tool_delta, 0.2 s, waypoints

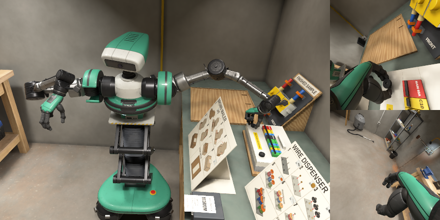R -487 619 944, 1 100 0, -57 0 -82, 55, tips 15 12 124, 24 82 125, 6 82 125, -10 41 66, -21 39 60. L 515 725 1143, 0 100 -2, 31 -1 -95, 29, tips 15 -25 124, 23 -69 125, 6 -70 125, -10 -40 66, -21 -39 59. Base. Camera 826, 1 49 87, 100 -3 0

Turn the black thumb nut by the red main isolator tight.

R500500500t500500500i500500500m500500500r499500499l500500500 L500500500500500500492t499497500i500505500m500505500r500500500l500500500 B500500500
